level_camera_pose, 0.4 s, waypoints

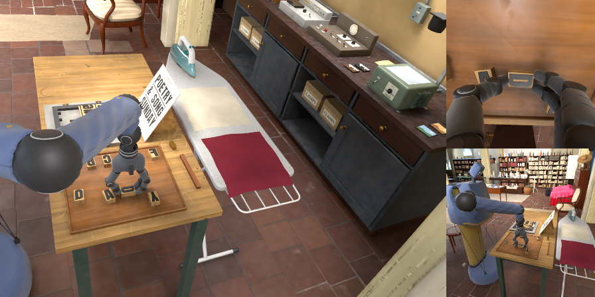R -163 1021 903, 0 100 1, 92 0 39, 46, tips 0 -35 177, 15 34 178, -15 34 178. Base. Camera 1917, 12 64 76, 98 -18 0
R459755476500600501592500539046t500500500i500500500m500500500 B500500500

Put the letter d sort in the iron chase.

R457748478499600501589500546031t500510497i500492498m500492498
